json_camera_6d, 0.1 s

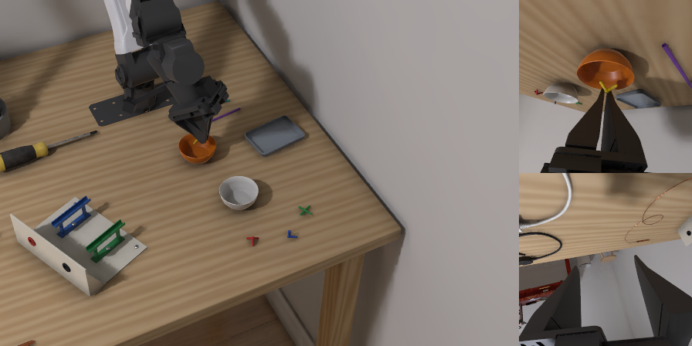R -687 147 1285, 59 75 30, 62 -66 43, 75. L -108 -66 1603, 50 72 48, 37 -68 63, 5. Camera 1167, 2 -69 -73
{"right": {"position": [-0.687, 0.147, 1.285], "rotation": [-0.523, 0.073, 0.849, 0.615, -0.658, 0.435], "gripper": 0.075}, "left": {"position": [-0.108, -0.066, 1.603], "rotation": [-0.783, 0.139, 0.606, 0.370, -0.680, 0.633], "gripper": 0.005}}

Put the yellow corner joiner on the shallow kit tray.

{"right": {"position": [-0.687, 0.147, 1.285], "rotation": [-0.523, 0.073, 0.849, 0.615, -0.658, 0.435], "gripper": 0.075}, "left": {"position": [-0.105, -0.073, 1.598], "rotation": [-0.784, 0.138, 0.605, 0.369, -0.681, 0.633], "gripper": 0.004}}
